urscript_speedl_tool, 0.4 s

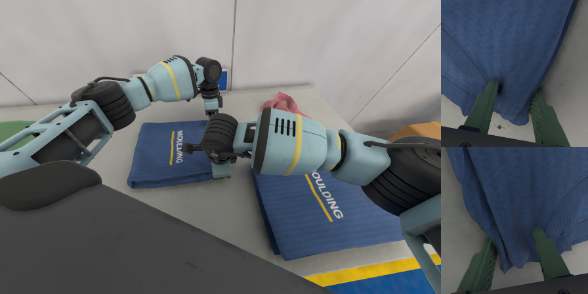R -4 438 248, -2 98 18, -13 -18 98, 42. L -35 438 466, 3 98 -18, -13 18 97, 37. Base. Head 22 52. Camera 1255, 0 79 61, 100 0 0

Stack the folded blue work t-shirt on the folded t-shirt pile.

speedl(in_tool([0.000, 0.005, 0.001, -0.10, 0.01, 0.00]), a=5) # right
rq_move(178) # right
speedl(in_tool([0.002, -0.006, 0.001, 0.08, -0.01, 0.00]), a=5) # left
rq_move(187) # left
set_base([0.000, 0.000, 0.000])
set_head([0.00, 0.00])
